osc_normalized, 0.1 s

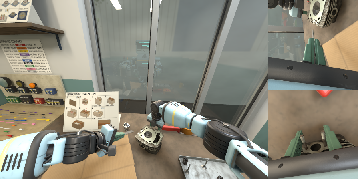R 663 -220 38, 1 1 -100, -74 -68 -1, 47. L 536 9 179, 56 -65 -51, -34 38 -86, 1. Base. Head -7 23. Camera 205 -12 569, 91 -12 -39, -13 -99 0

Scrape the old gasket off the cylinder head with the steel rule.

[0.000, 0.000, 0.000, 0.000, 0.000, 0.000, 0.33, 0.000, 0.000, 0.000, 0.000, 0.000, 0.000, 1.00, 0.000, 0.000, 0.000, 0.000, 0.000]
